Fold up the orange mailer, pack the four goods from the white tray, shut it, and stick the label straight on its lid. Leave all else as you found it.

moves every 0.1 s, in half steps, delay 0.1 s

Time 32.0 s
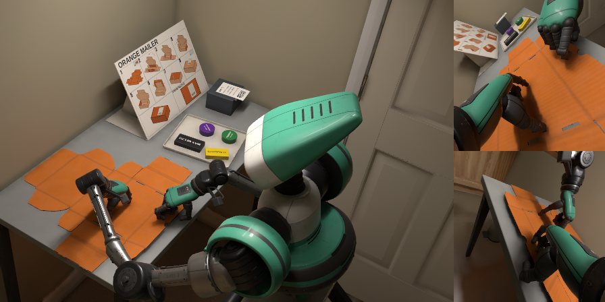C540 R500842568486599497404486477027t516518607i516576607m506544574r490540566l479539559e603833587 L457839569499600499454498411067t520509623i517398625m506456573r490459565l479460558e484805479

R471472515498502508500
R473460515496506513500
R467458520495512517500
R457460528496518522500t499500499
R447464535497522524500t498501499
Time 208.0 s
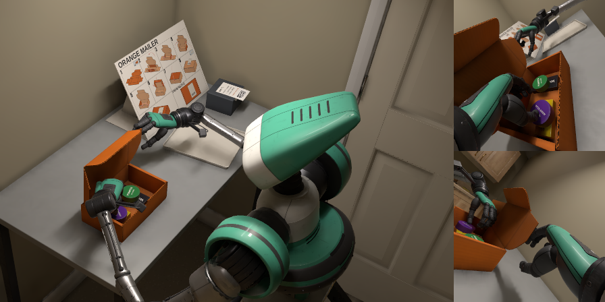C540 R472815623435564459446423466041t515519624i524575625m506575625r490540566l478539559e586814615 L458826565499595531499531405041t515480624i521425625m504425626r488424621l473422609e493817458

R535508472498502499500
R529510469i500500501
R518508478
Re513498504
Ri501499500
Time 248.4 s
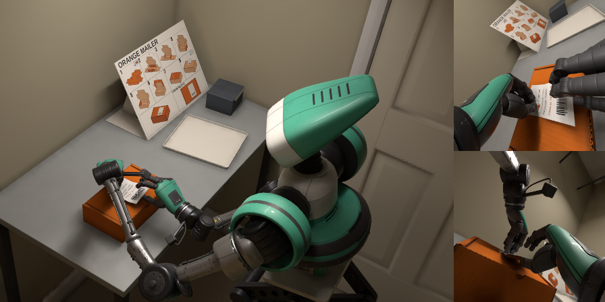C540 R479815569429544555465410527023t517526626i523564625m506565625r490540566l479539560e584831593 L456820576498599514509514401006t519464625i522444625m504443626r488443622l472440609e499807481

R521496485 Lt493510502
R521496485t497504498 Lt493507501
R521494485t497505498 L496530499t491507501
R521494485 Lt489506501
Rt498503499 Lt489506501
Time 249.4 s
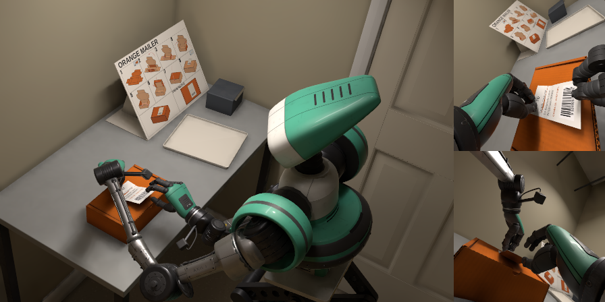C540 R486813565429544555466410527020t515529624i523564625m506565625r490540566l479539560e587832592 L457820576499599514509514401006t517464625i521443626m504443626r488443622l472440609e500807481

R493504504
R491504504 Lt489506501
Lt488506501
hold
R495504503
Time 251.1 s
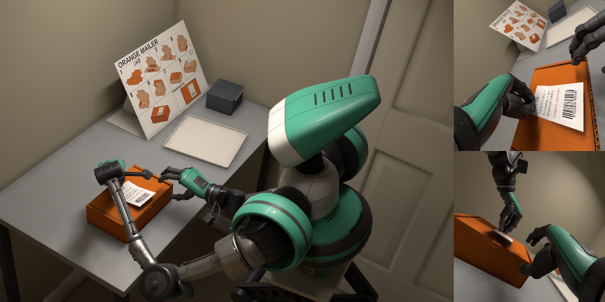C540 R499821581434568533439427529052t515513624i523580625m506580625r490540566l479539560e607831614 L457820576499599514509514401005t514463624i521443626m504443626r488443622l472440609e500807481

R488536520497496495500 Lt491507501
R487534509499500498500
R491532504
R493528502 Lt491507501
R495518503 Lt492507501
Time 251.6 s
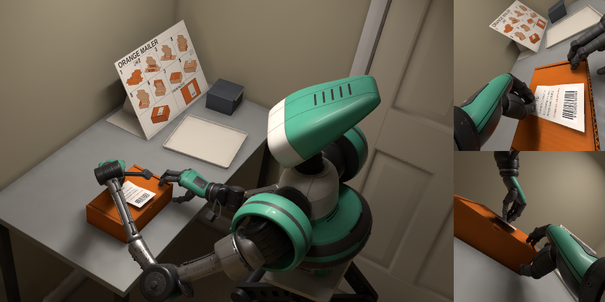C540 R498829585435570530436429529053t515513624i523581625m506581625r490540566l479539560e610831615 L457820576499599514509514401005t514463624i521443626m504443626r488443622l472440609e500807481

Rm500498500
Ri501498500
Rm500496500
Ri500497500m500495500 Lt493507501
R493516502
R493522502i500496500m500494500
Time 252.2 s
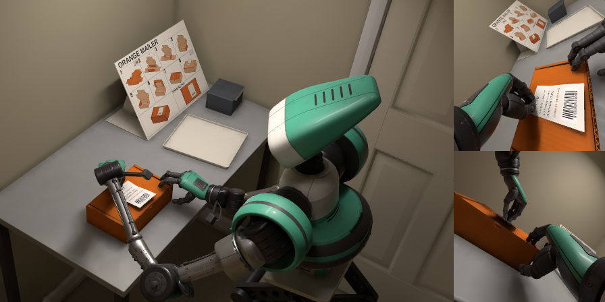C540 R498829585435569530437428529055t515513624i524582625m506583625r490540566l479539560e610831615 L457820576498599514509514401005t514463624i521443626m504443626r488443622l472440609e500807481

hold
Rm500492500 Lt494507502
R491520504i500494500m500491500 L487528503
Rm500490500 L484528504
Rm500489500 L484528506
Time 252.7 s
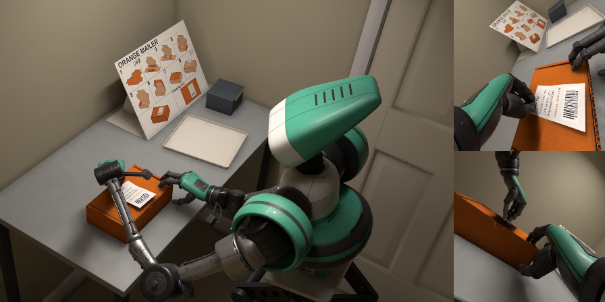C540 R498830585434569531438427529056t515513624i524583625m506584625r490540566l479539560e611831615 L457820576498599514509514401005t516463625i521443626m504443626r488443622l472440609e499807482

Ri500493500m500488500 L484530506t493507501
L481530507
Ri499493500m500487500 L481530507t491505500
Ri499493500 Lt490503500
Ri499493500m500487499
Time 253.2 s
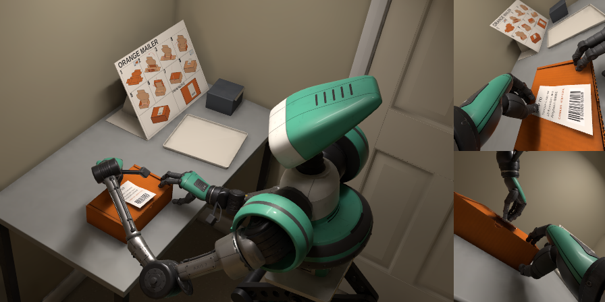C540 R498829585434568531438427529055t515513624i524581626m507583626r490540566l479539560e610831615 L455820577499599514509514401009t519467625i521443626m504443626r488443622l472440609e499806483

Rm500486499 Lt489501500
Rm500486498
Ri499493499 Lt489500499
Rm499485498 Lt488500499
hold
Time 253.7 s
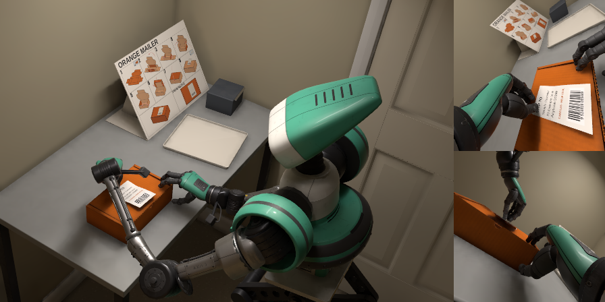C540 R498829585434568531438427529054t515513624i523580626m506582626r490540566l479539560e610831615 L455820577499599514509514401008t518466625i521443626m504443626r488443622l472440609e499806483

Rm500485497 Lt489500499
Rm500485497 L491524502t489500499
Rm500484497 L494514500
L498504499
L502494499
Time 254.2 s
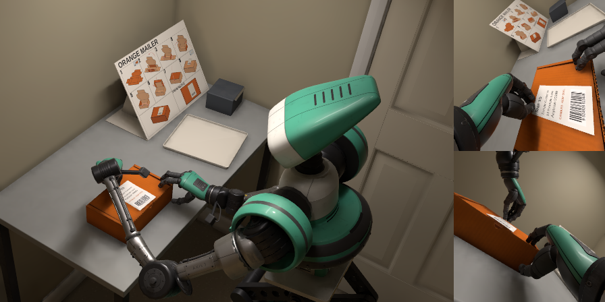C540 R497829585434568531438427529052t515513624i523579625m506581625r490540566l479539560e610831615 L455820577499599513509513401004t509462623i521443626m504443626r488443622l472440609e499806483

Ri500495500 L512490501t498503501
Rm500485498 L521490506t505500501
L526492509t507499501
Ri500496500 L526494509t507499500
L517498505
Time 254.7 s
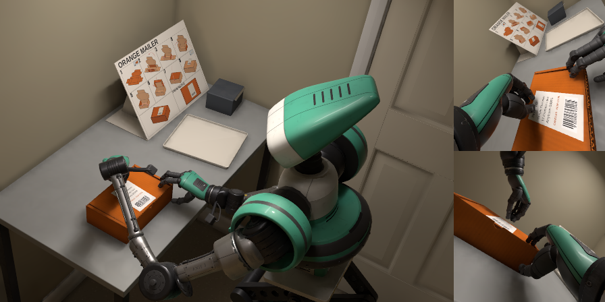C540 R497829585434568531438427529052t515513624i524579625m506581625r490540566l479539560e610831615 L462817578498599514509514401006t513464625i521443626m504443626r488443622l472440609e499807482

hold
Ri500496500m500484498
hold
Ri500497500
hold
L497504503
L495506505
Ri500498499
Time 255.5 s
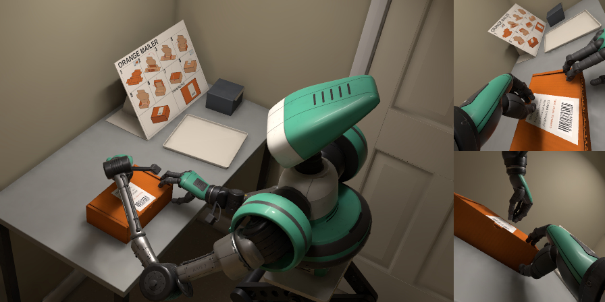C540 R497829585434568531438427529052t515513624i524579626m507581625r490540566l479539560e610831615 L462817579498599514509514401006t515464624i521443626m504443626r488443622l472440609e500807482

hold
hold
Ri500498500m499483498 L505508512
L511512522
L509518519
L503522511500498500500
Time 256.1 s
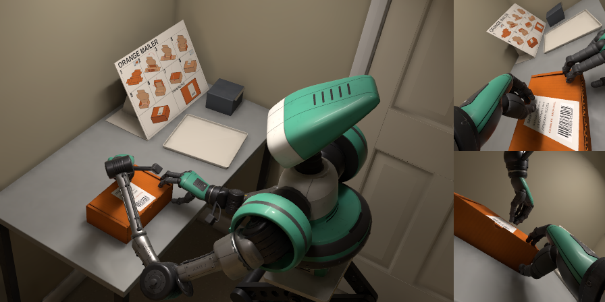C540 R497829585434568531438427528053t515513624i524580625m506581625r490540566l479539560e610831615 L464819582498599514509514401006t515464624i521443626m504443626r488443622l472440609e500808484

L498526506
L497528503
Ri500498501m500482497 L492530506
L489530509t500500501
L486530513
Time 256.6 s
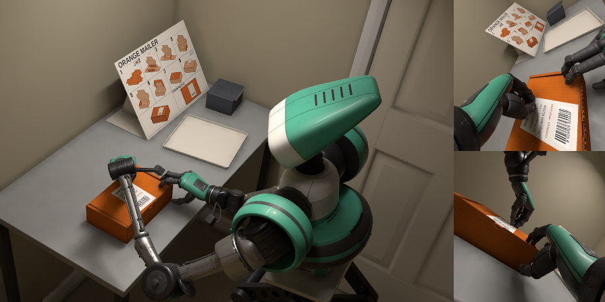C540 R498829584434568531438427528054t515513624i524580626m506582626r490540566l479539560e610831615 L464820582498599514510515402006t516463624i521443626m504443626r488443622l472440609e501809484

Rm500481496 L484530512
L482532512t496498500
Rm500480495 L482532514t494497499
Ri499498499 L482532514t492497499
L480532511t491497499
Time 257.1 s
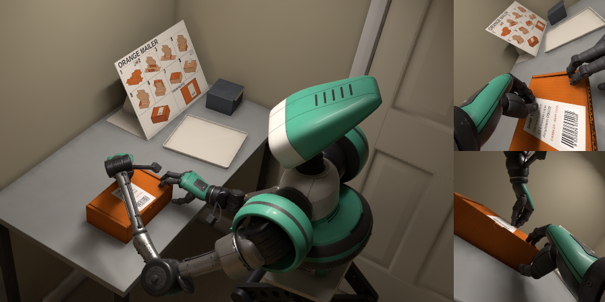C540 R498829585434568531438427528054t515513624i524580626m506582626r490540566l479539560e610831615 L462820584498599514510514401006t520464625i521443626m504443626r488443622l472440609e500807487

Rm500480495 Lt490498499
Lt489500500
Rm500479495 Lt489502500
Lt489504501
L493526502t489506501
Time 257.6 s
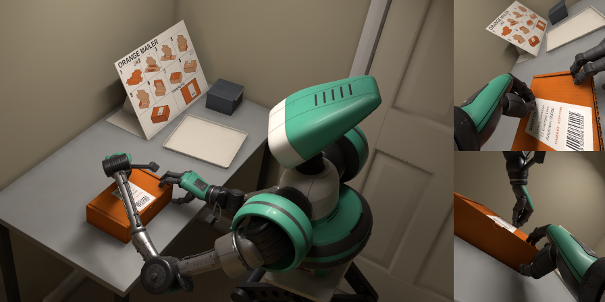C540 R498829585434568531438427528053t515513624i523580625m507582626r490540566l479539560e610831615 L461821585498599514509514401000t517458623i521443626m504443626r488443622l472440609e499807487

L499520496t489507501
Rm500479494 L504514487t489508501
L493512473t491510502
Rm499479495 L479512463t495512503
L474512460t498513503
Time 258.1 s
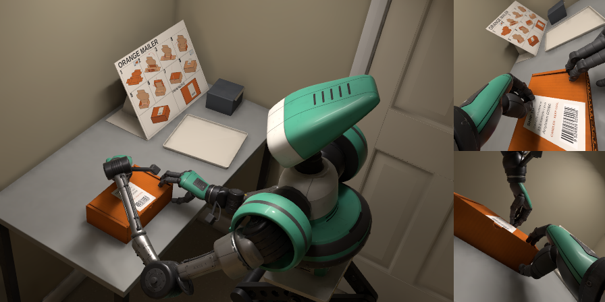C540 R497829585434568531438427529052t515513624i523580625m507581625r490540566l479539560e610831615 L460821580498599514509515402000t509457622i521443626m504443626r488443622l472440609e500808483

Ri500499501 L474512458t500514503
L482514460t501515504
L496514462t502515504
Ri501499500 L513514466t502515504
L528516474t503515503
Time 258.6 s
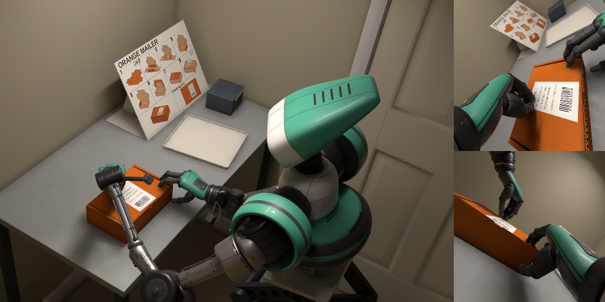C540 R497829585434568531438427529052t515513624i523580626m507581625r490540566l479539560e610831615 L459820570497599515510515402004t510461624i521443626m504443626r488443622l472440609e501808475

Rm499479496 L530516498t504514503
L527516524t506511502
L525518538t508509502
L528518541t514503502
L534520536t519495501
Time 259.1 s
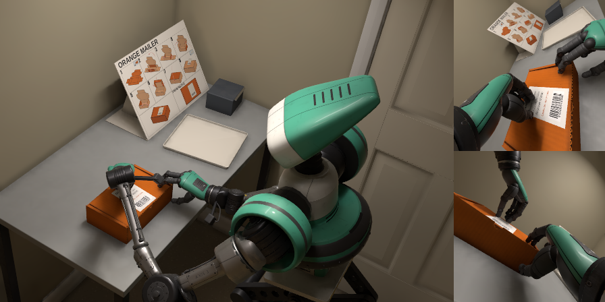C540 R497829585434568531438427528052t515513624i524580626m506580625r490540566l479539560e610831615 L465820574496599513510514401023t497481624i521443626m504443626r488443622l472440609e502809476

Ri500500499 L540520530t524486501
Rm500480497 L546518513t531478501
L545518494t533472499
Ri500501500 L534518482t535467497
Rm501482498 L515518475t536465495
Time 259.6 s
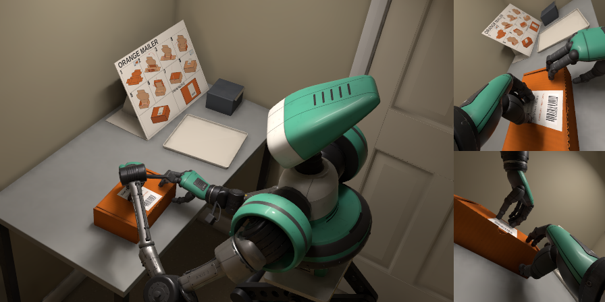C540 R498829585434568532439426529052t515513624i524580625m504579625r490540566l479539560e611831615 L473820573495599513509513401021t498479624i521443626m504443626r488443622l472440609e503811474

L500520471t534466492
Rm502482497 L491520471t530471490
L489516472t525477490
L492514469t521483492
Rm501482497 L509512467t506496498
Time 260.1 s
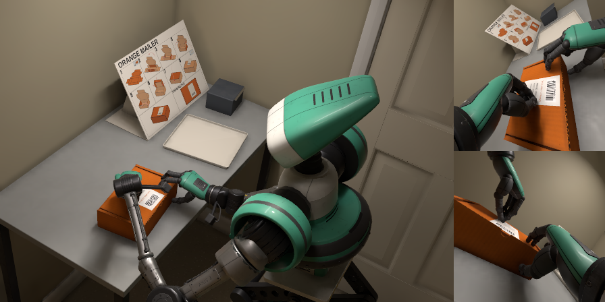C540 R498829585434568531439426529052t515513624i524580625m506580625r490540566l479539560e611831615 L471821565498599515509515401000t532446616i521442626m504442625r488443622l472440609e506810465

L523512471499500498500t489514507m500502500
Rm501482497 L529512491t483518508
Rm501483497 L528510510t488515506
L526510528t491507502
L523512537t496506502
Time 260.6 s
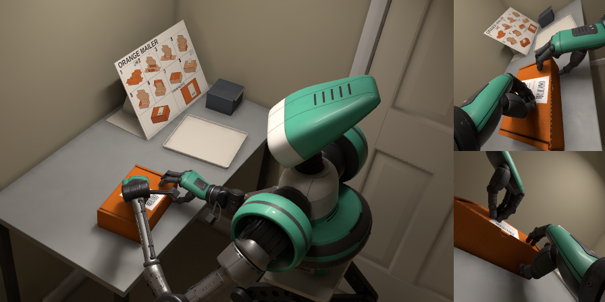C540 R498829585434568532439426529052t515513624i524580625m507580625r490540566l479539560e611831615 L478821564498599515509515402003t515461624i521443626m504444625r488443622l472440609e508811463

L522514541m500499500
L521516543
Rm501483497 L514520531t509491499
Lt515483499
Lt519477498
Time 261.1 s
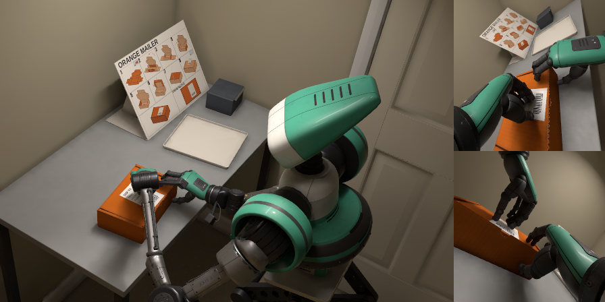C540 R498829585434568532439426529052t515513624i524580625m507580625r490540566l479539560e610831615 L481820570497599513509513401023t501481625i521443626m504443625r488443622l472440609e506812468

Rm500484497 Lt522473497
L504518509t524470495
L499514498t526467493
L497508489t527465491
L497500487t526466489
Rm501484498 L503490490503498497500t522469488
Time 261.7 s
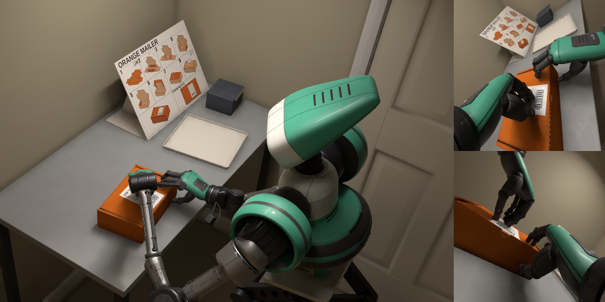C540 R497829585434568531438427529053t515513624i524581625m506581625r490540566l479539560e610831615 L480820567498599512509513401007t516465625i521443626m504443625r488443622l472440609e506811465

L512488495503490497500
Ri499499501m501482498 L524496504503482497500t510484492
L515506504501480498500t492510505
L510518503500484500500t487518508
Rm500481497 L504524501500492500500t487518508
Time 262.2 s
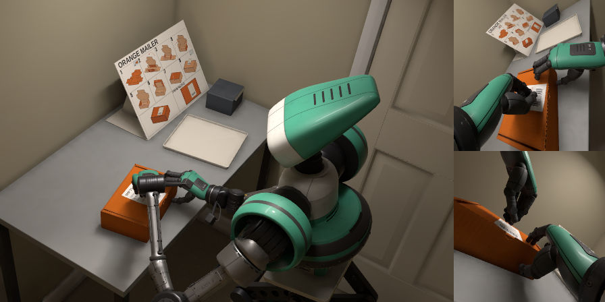C540 R498829585434568531438427529054t515513624i524581626m507582626r490540566l479539560e611831615 L484819566497599513521514403000t528448619i521442626m504443625r488443622l472440609e509812463

L500522500t491511504
L496514501t495505501
L496512501t495504501
Ri500498499m500481496 L499512510t494505501
Rm499480496 L503510519t494506502
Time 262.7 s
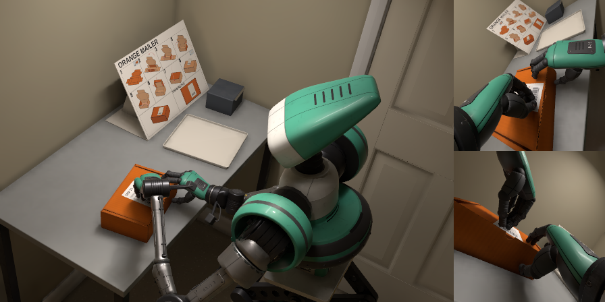C540 R498829585434568531439427529054t515513624i523581626m507582626r490540566l479539560e610831615 L485821566496599514523514404002t518460623i521443626m504443625r488443622l472440609e509813463

L506512524t495505501
Ri500498500 L506514524
L503516518
Rm500480495 Lt503496500
Rm500479495 L496516505t505494500
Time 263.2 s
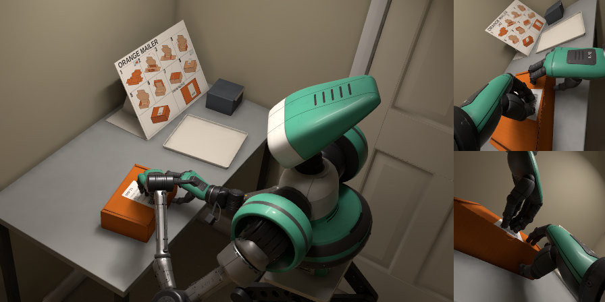C540 R497829585434568531438427529053t515513624i523581625m506582626r490540566l479539560e610831615 L487820570496599513523514404012t509470625i521443626m504443625r488443622l472440609e508814467

Lt506492500
L495516505t507491499
L483514510t508491499
Rm501479495 L469512514t507493499
Ri501498500 L462510518t504496499
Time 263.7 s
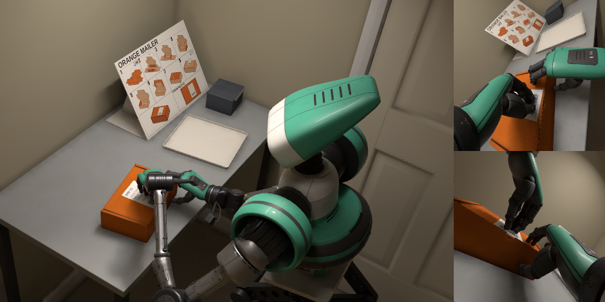C540 R497829585434568531438427529053t515513624i523580625m506581625r490540566l479539560e610831615 L485821571496599513523514404004t516462625i521443626m504443625r488443622l472440609e507813469

L457508521t501498499
Rm500479495 L455506521t499501499
L455506521t497502500
Rm499479495 L455506521t496504501
Ri499499501 L455504521t495504501
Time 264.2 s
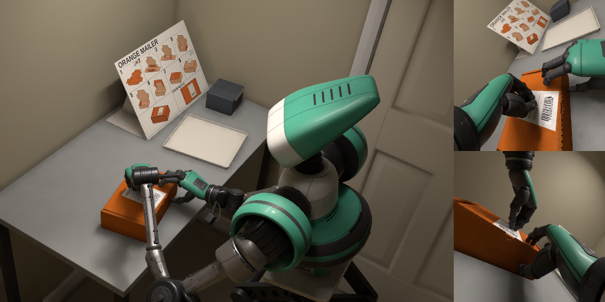C540 R497829585434568531439427529053t515513624i524580625m507581625r490540566l479539560e610831615 L475821577497599513523514404001t520458623i521443626m504443625r488443622l472440609e504812476

L455506521t494505501
L458506517t494505501
Rm500478495 L472508511t494505501
L484508504500500500500
Ri500499499 Lt495505501
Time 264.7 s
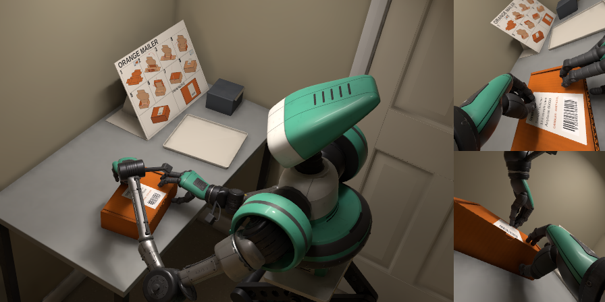C540 R497829585434568531438427529053t515513624i524580626m506581625r490540566l479539560e610831615 L466820581497599513523514404004t516462624i521443626m504443625r488443622l472440609e502810481

hold
Rt500498500i500502499m500481495 L494506500t495508501i500497500m500497500r500497500l500497500
Rt500492500i500508500m500487497 L494484500t495515501i500492500m500491500r500491500l500492500
R496522499t500487500i499515500m500494499 L495458496t496523500i500486500m500487500r500488500l501490500
R496508499t501487500i500515500m500498500 L497440482502500501500t501519500i500483500m500484500r500485500l501487500
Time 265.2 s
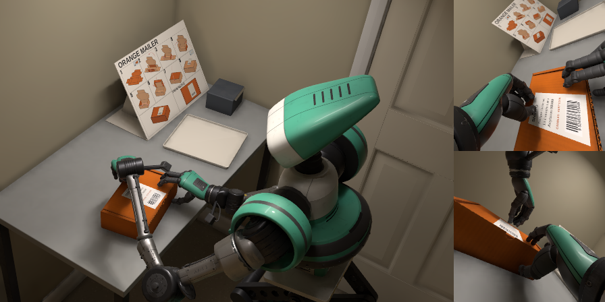C540 R497829585434568531438427529064t514506624i524588625m506583624r490540566l479539560e610831615 L466816580496599513523514404025t511475625i521435626m504435625r488435622l473434609e500809481

R498490501496498491500i500508500m500500501 L498444462504498501500t503513500i500484500m500485500r500484500l500485500
R501468513495496488500m500502501e488488520 L499458437506496502500t503505500l499487500
R506452522495492486500t500499500m500508501 L501472415508494502500t502501500
R510446532495492486500m500512500 L501480405510492503500m500498500l500497500
R510446538495492488500m500511500 L503482405510492503500
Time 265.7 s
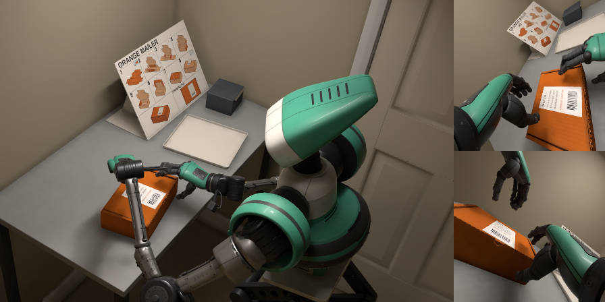C540 R498821589440576525430435528080t515498624i524596625m506589626r490540566l479539560e608828621 L465805563493598520527521406052t515487624i521420626m504420625r488419622l472417609e503807465

R508444554496494491500 L501482407508494502500
R506442570 L501482407508494502500
R502440577499498498500e508458554 L501482405508492502500
R502442577e510454553 L501482405508492502500
R502444577e512456547 L499482404508494502500
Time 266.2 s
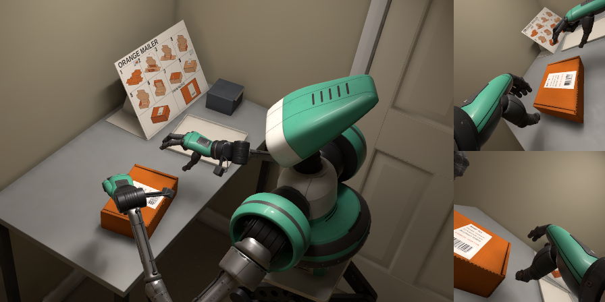C540 R499805608443579522426439527083t515498624i524596625m506596625r490540566l479539560e610818634 L466799538489595528533531411052t515487624i521420626m504420625r488419622l472417609e517805443

R501448573e514460539 L500486411508494502500
R500466546e508474523 L501492444
L500498479
R499500502
hold
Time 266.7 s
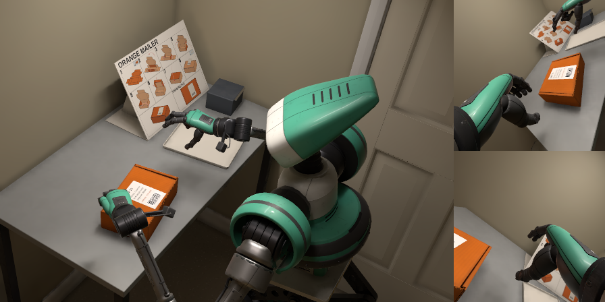C540 R500797618443579522426439528083t515498624i524596625m506596625r490540566l479539560e612812639 L466796525487594532534534413052t515487624i521420626m504420625r488419622l472417609e526808439

hold
hold
R502500499 L502500501
R505500497 L504498501
hold
hold
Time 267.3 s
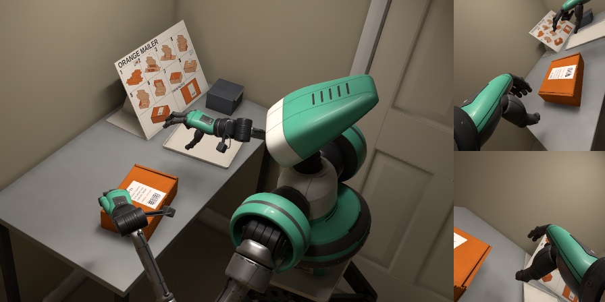C540 R500797618443579522426439528083t515498624i524596625m506596625r490540566l479539560e612812639 L466796526487594532534534413052t515487624i521420626m504420625r488419622l472417609e525808439

hold
hold
hold
hold
hold
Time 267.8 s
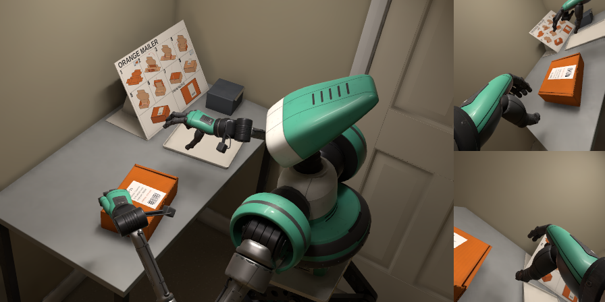C540 R500797618443579522426439528083t515498624i524596625m506596625r490540566l479539560e612812639 L466796526487594531534534413052t515487624i521420626m504420625r488419622l472417609e525808439

hold
hold
hold
hold
hold
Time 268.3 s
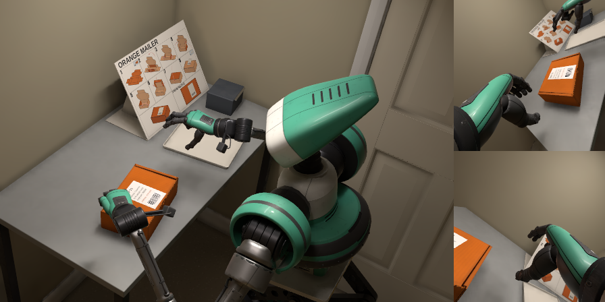C540 R500797618443579522426439528083t515498624i524596625m506596625r490540566l479539560e612812639 L466796526487594531534534413052t515487624i521420626m504420625r488419622l472417609e525808439

done
